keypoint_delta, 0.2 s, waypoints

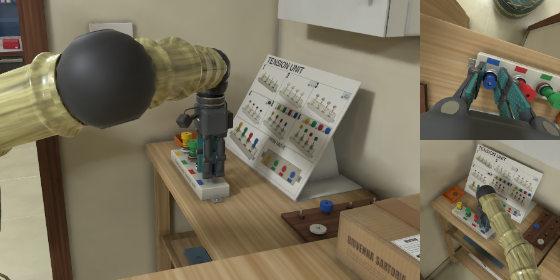R 3 418 1011, 1 100 1, -33 -1 95, 27. Camera 443, 0 33 94, 100 0 0

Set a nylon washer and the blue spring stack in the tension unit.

R499505500499500504502500495
